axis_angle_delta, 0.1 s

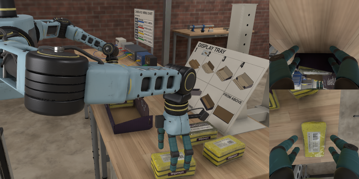R 460 -376 58, 0 0 -100, -11 -99 0, 84, tips 18 -50 131, 19 50 132, -19 49 131, -19 -50 131. L 437 183 26, -3 -45 -89, 100 -7 0, 79, tips 18 48 131, 19 -48 131, -19 -48 131, -19 48 131. Base. Camera 190 -857 460, 29 89 -36, 95 -32 -1

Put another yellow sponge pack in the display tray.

right position: -0.1 0.0 -1.7; rotation: 0.15 -0.99 0.06 0.3; gripper: 8.4; thumb: 0.0 0.0 0.1; index: 0.0 0.1 0.0; middle: 0.0 0.1 0.0; ring: 0.0 -0.1 0.0
left position: 0.0 0.0 0.0; thumb: 0.0 0.0 -0.1; index: 0.0 0.0 0.0; middle: 0.0 0.0 0.0; ring: 0.0 0.0 0.0
base: 0.0 0.0 0.0
